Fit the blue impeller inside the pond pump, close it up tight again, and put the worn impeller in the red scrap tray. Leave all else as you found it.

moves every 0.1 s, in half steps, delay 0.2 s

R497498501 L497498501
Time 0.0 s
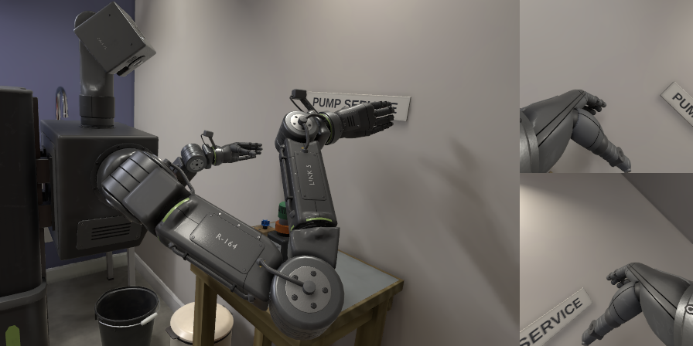C512 R559502436545497589583466457081t513490603i518589604m503590605r489590602l476588586e522564353 L503539522598496481482512402081t513510603i518411604m503411605r489410602l476412586e406602510

hold
Li501500500r500509501l500502501
Lm501500500r500536496l502520506
Li502500500m502500500r502553473l505545497
Lr502542457l506551473
Lr502519463l503530461
Lr501503482l502509469
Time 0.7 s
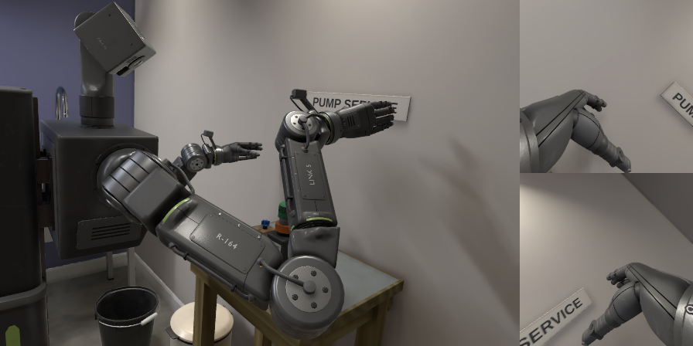C512 R559502436545497589583466457081t513490603i518589604m503590605r489590602l476588586e522564353 L503539522598496481482512402081t513510603i519411604m505411605r490458586l480448588e406602510

Ll500500489
Lr500499496l500500496
hold
Ri501500500r500491501l500498501
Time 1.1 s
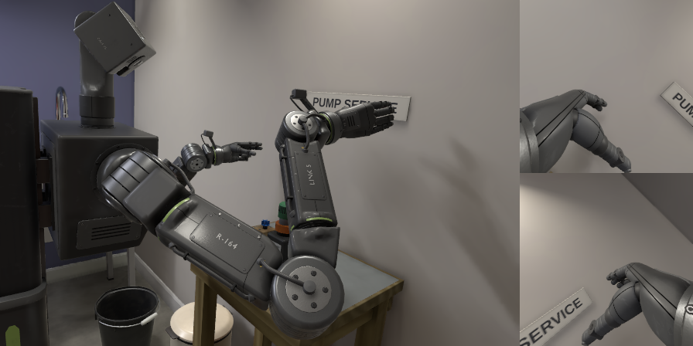C512 R559502436545497589583466457081t513490603i518589604m503590605r489590602l476588586e522564353 L503539522598496481482512402081t513511603i520411604m505411605r492467558l482468552e406602510

Rm501500500r500464495l502480506
Ri502500500m502500500r502447472l505455497
Rr502458456l506449473
Rr502482464l503470461
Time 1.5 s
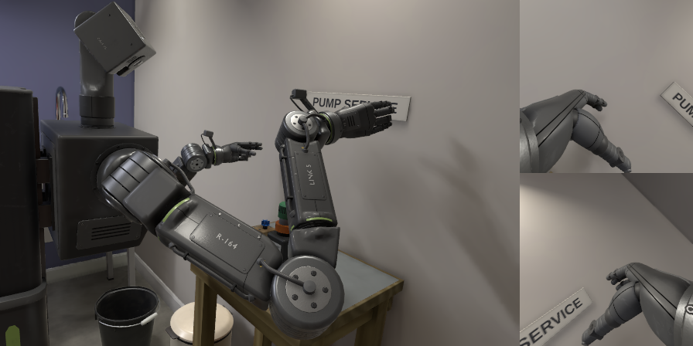C512 R559502436545497589583466457081t513490603i519589604m504590605r489563601l478574591e522564353 L503539522598496481482512402081t513511603i520411604m505411605r492466556l482467550e406602510

Rl502491469
Rl500500489
Rr500500496l500500496
R497500498r500501497l500500498 L498500499
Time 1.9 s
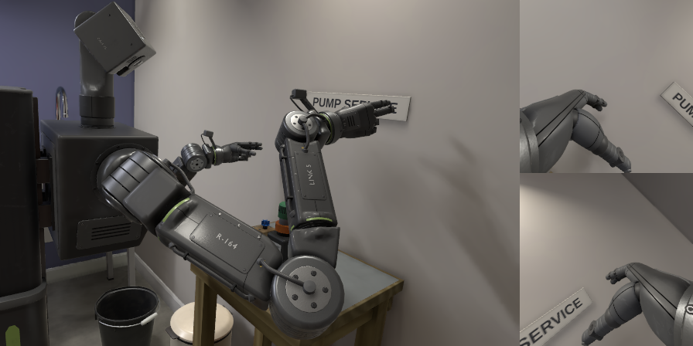C512 R559502436545497589583466457081t513489603i520589604m505590605r491533559l482532553e522564353 L503539522598496481482512402081t513511603i520411604m505411605r492466556l482467550e406602510

Re497498498 Le496498495
Rr500500499e494496494 Le489494491
Re491490492 L496500500e484488488
R497500501e486488489 L496502500e479484485
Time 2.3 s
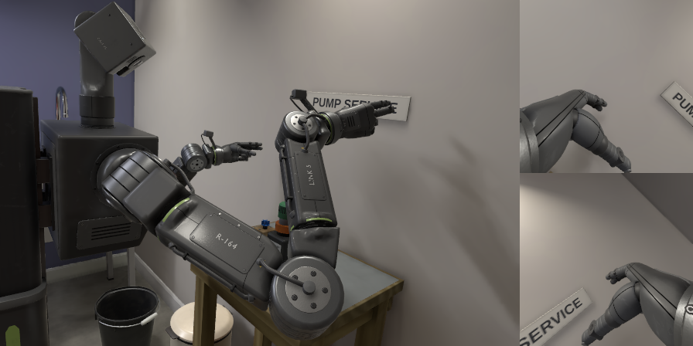C512 R559502436545497589583466457081t513489603i520589604m505590605r492534556l482532550e521564353 L503539522598496481482512402081t513511603i520411604m505411605r492466556l482467550e406602510

Re482484487 Le475478480
Re481482486 Le472474476
Re477480484 Le472470473
Re476480485 Le472466473
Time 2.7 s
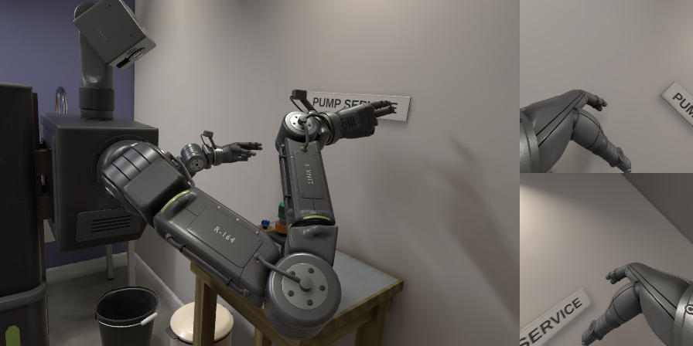C512 R559502436545496589583466457081t513489603i520589604m505590605r492534556l482532550e519561351 L503540522598496481482512402081t513511603i520411604m505411605r492466556l482467550e402599507

Re473480486 Le472464473
Re472480488 Le473462472
Re472480488 Le474462470
Re473480490 Le476460471
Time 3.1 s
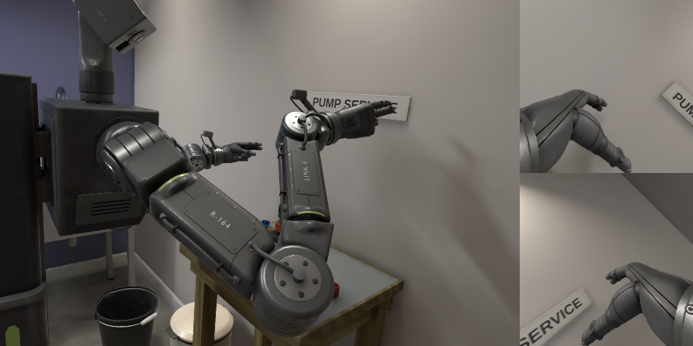C512 R559502436545496589583466457081t513489603i520589604m505590605r492534556l482532550e514558348 L503540522598496481482512402081t513511603i520411604m505411605r492466556l482467550e397593502

Re475482492 Le479462473
R497498501e475484494 L497498501e483466478
Re480486495 L497498501e486470480
Re483488497 Le491476485
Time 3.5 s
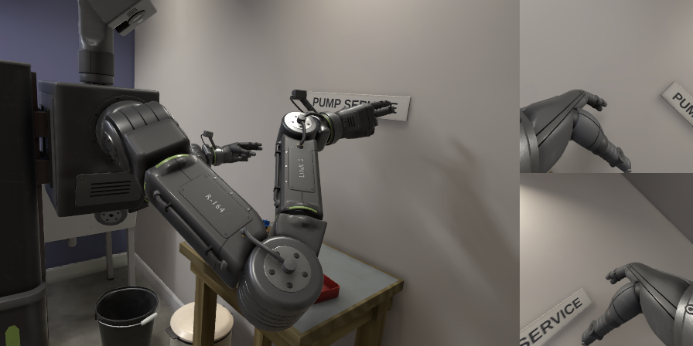C512 R559502436545496589583466457081t513489603i520589604m505590605r492534556l482532550e510555346 L503540522598496481482512402081t513511603i520411604m505411605r492466556l482467550e394587498

L498496499
hold
hold
L497498501
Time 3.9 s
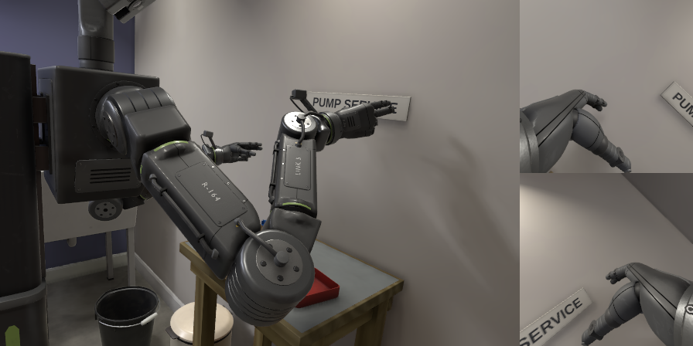C512 R559502436545496589583466457081t513489603i520589604m505590605r492534556l482532550e508553346 L503540522598496481482512402081t513511603i520411604m505411605r492466556l482467550e392584496

R496496500
hold
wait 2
R496506502494498501500t500504501i500494501m500496500 L502500492502502504500t500496501i500506501m500504500
R495516504489498507500t500505501i500492501m500495500 L507500481505506510500t500491501i500512501m500509500
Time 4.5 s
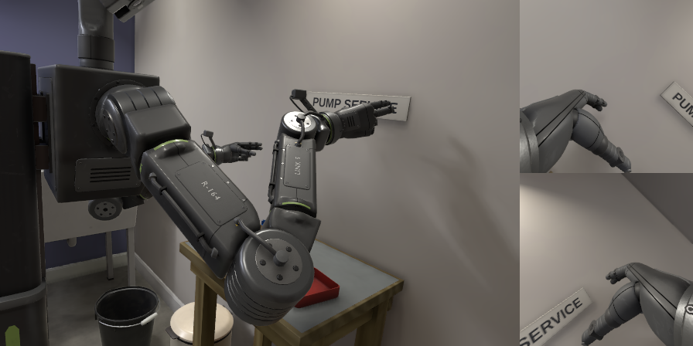C512 R559502436545497589583466457081t513489603i520589604m505590605r492534556l482532550e508553346 L503539522598496481482512402081t513511603i520411604m505411605r492466556l482467550e392584496

R494532506479496511500m500495500 L514502466508510517500i500507501m500512500
R492544509473494517500t500505500m500495500 L519502453510514525500t500494500i500504500m500505500
R491554511467492520500t500506501i500498500m500498500e506448466 L526504443513518532500t500495500i500503500m500505500
R489560514463490522500t500519502i500491501m500492500r500500498l500501498e510442469 L528504435516520535500t500489501i500506500m500505500r500500499l501500499
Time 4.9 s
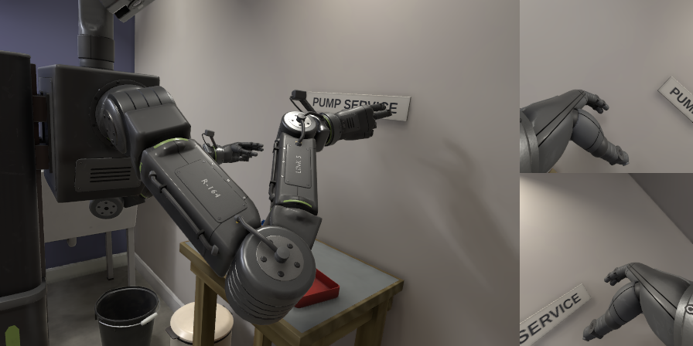C512 R558506437544505590585466460076t513494604i520581605m505584605r492534556l482532550e508550343 L504540518597502478478514404069t513502604i520421606m505421605r492466556l482467550e393582500

R489564514460490523500t500504500i500498500m500498500r500501500l500501500e513440475 L530506432518520537500t500497500i500501500m500502500r500500499l501500500
R491564515460490523500t500496499i500503500r500500501e517448484 L530506432518522537500r500501500
R492564514458490523500r500500501 L533506431518522539500i500499500m500499500r500500501
R492564514458490523500 L533506431518522539500
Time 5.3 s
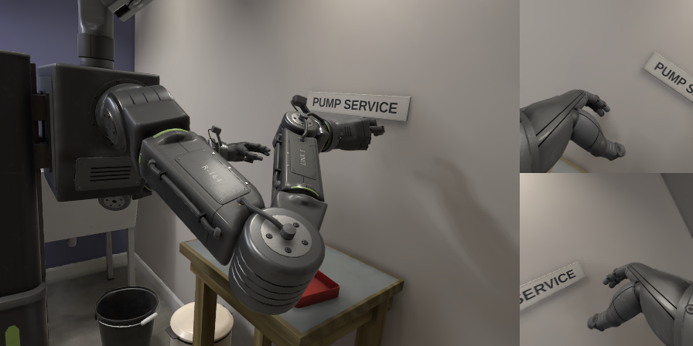C512 R557517439537528589591470471060t513505605i520576606m505579605r492534555l482533549e510541339 L509542507592523469465516408058t513495605i520425606m505424605r492466555l482467550e399577508

R491566515459490524500 L533508431516522538500t500501500e572460532
R491566515459492524500 L531508430516522538500e574460524
R491566515460492523500 L530510432518522537500e578458518
R490566517460490523500 L532512433518522537500
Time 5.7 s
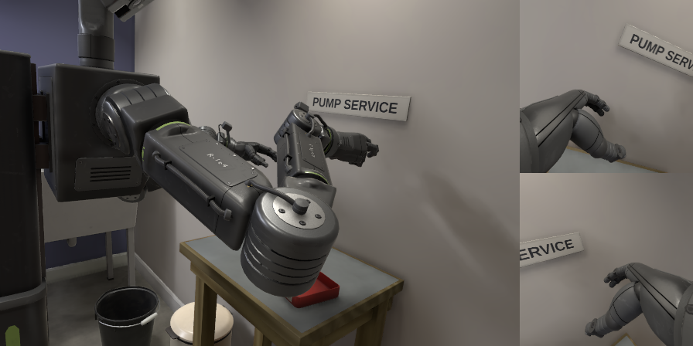C512 R556528442527552581596478482069t513498604i520581606m505580605r492534556l482533550e513537340 L515544496580546462451516415061t513497604i520424606m505424605r492466556l482467550e411571513

R491566518459490524500e526502537 L532514433518522537500
R490564520459490524500e527494540 L533516431516522538500e584448505
R491560518461490521500e528488538 L533520431516522538500e582420527
R491556515464490520500e526488537 L531524434518520537500e579392544
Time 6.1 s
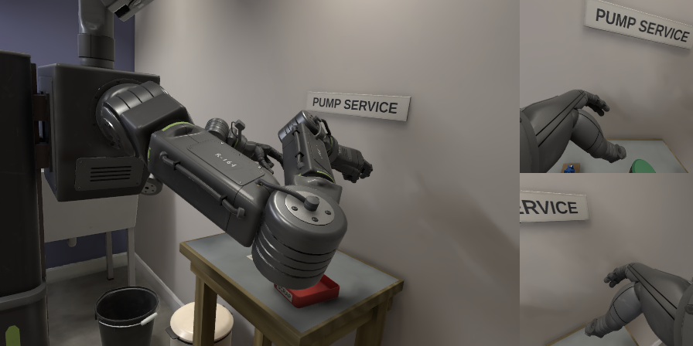C512 R554540444515572568599488491069t513498604i520581606m505580605r492534556l482533550e517537346 L520547484564565459438512423061t513498604i520424606m505424605r492466556l482467550e424565514

R492546514472492516500e521490531 L528526442516518535500e574386540
R492532509478494512500e516492524 L525526452515516533500e567396525
R494518506e509494515 L520522460512514526500e553420509
L512516470509512520500e539444501
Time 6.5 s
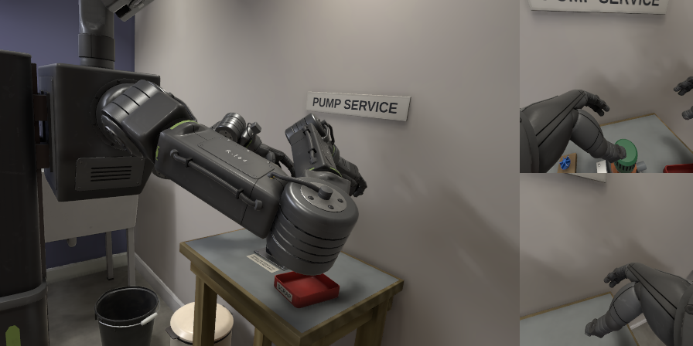C512 R553550446503584553600498498070t513498604i520581606m505580605r492534556l482533550e521535351 L525552473544580460428505431061t513498604i520424606m505424605r492466556l482467550e437548520

L504508482
R496498500
hold
hold
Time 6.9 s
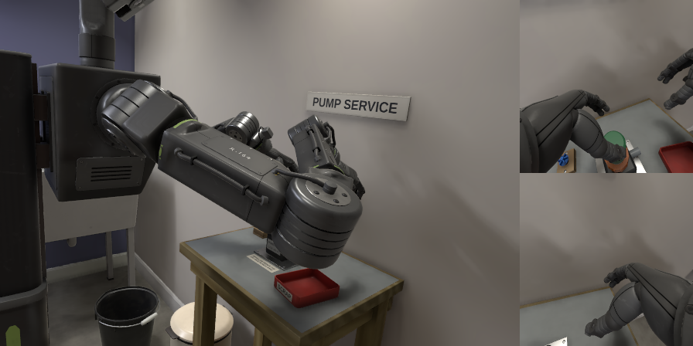C512 R553552446501586550600500499070t513498604i520581606m505580605r492534556l482533550e521535352 L527555468533586462423500436061t513498604i520424606m505424605r492466556l482467550e441541520

L498498499500500500500
hold
hold
L497498501
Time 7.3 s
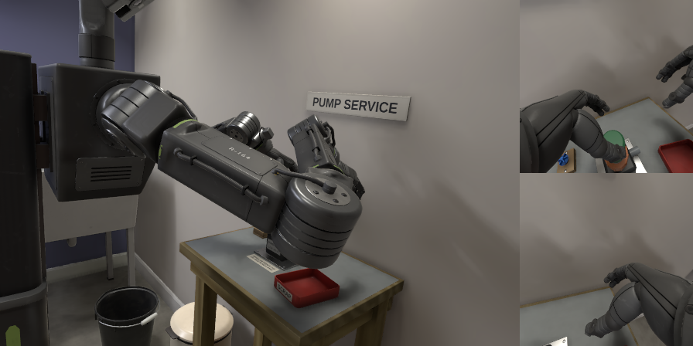C512 R553552446501586550600500499070t513498604i520581606m505580605r492534556l482533550e521535351 L527555468532587462423500436061t513498604i520424606m505424605r492466556l482467550e442541520

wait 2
R496498500 L493514500e495492509
L490532501e491488515
L489552503e487482520
L491564504e490478520
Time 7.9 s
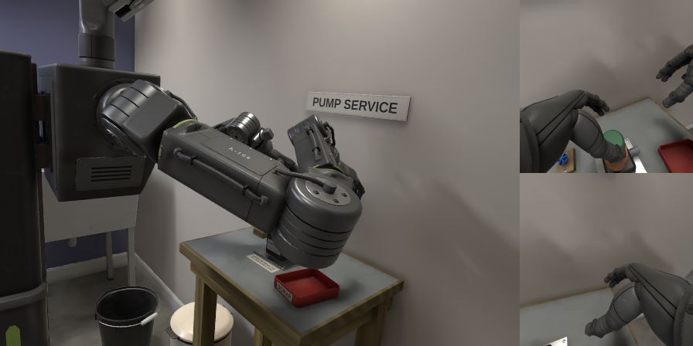C512 R552552446501586550600500499070t513498604i520581606m505580605r492534556l482533550e521535351 L527557468532587462423500436061t513498604i520424606m505424605r492466556l482467550e441540521

L492564502e492482516
R497498501 L493554503e495492509
L494534501
L497516501
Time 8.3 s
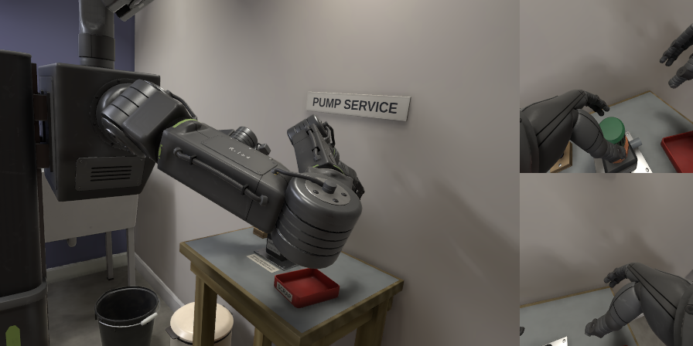C512 R552552446501586550600500499070t513498604i520581606m505580605r492534556l482533550e521535351 L526568469532587462423500436061t513498604i520424606m505424605r492466556l482467550e439537523

hold
hold
hold
L497498501500498500500t500497500i500501500m500503500
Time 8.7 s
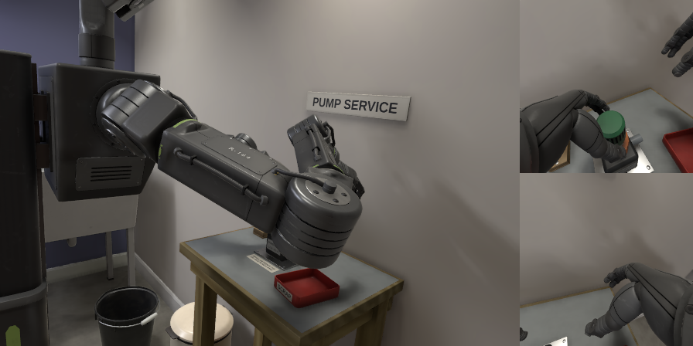C512 R552552446501586550600500499070t513498604i520581606m505580605r492534556l482533550e521535351 L526570469532587462423500436061t513498604i520424606m505424605r492466556l482467550e439538523

Lt500495500i500504500m500505500
Lt500495500m500505500
Lt500495500i500504500m500505500
Lt500495500i500504500m500505500
Lt500495500i500504500m500505500
Lt500496500i500504500m500505500
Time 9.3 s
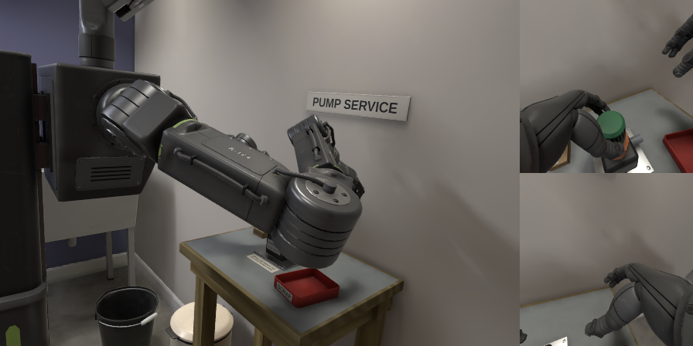C512 R552552446501586550600500499070t513498604i520581606m505580605r492534556l482533550e521535351 L526570469532587462424500435050t513492604i520429606m505430605r492466556l482467550e439538523

Lt500496500i500504500m500505500
Lt500501500i500505500m500500499
Li500505500
Lt500498500i500501500m500501500
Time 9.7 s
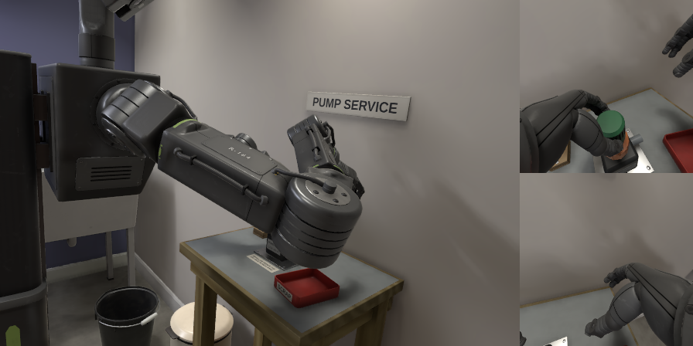C512 R552552446501586550600500499070t513498604i520581606m505580605r492534556l482533550e521535351 L526570469532587462424500435043t513489605i520434606m505434606r492466556l482467550e439538523

Lt501480497i499507499m500510499r500500498l500500499
Lt503463489i499515496m500517495l500500498
Lt504455481i498522493m499522491r500500497
Lt504457482l501500498
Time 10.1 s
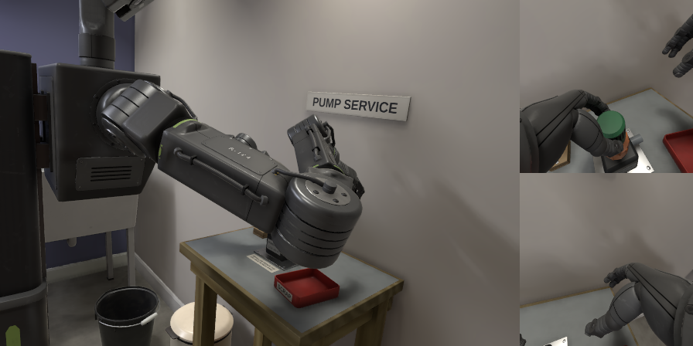C512 R552552446501586550600500499070t513498604i520581606m505580605r492534556l482533550e521535351 L526570469532587462424500435040t513488604i520435606m505436605r492466555l482467550e439538523

L497496501t505456481i498524493m499523491r500500498l501500498
L497484501i498524493r500500498
L497468501r500500498l500500498
L497452498e509462508
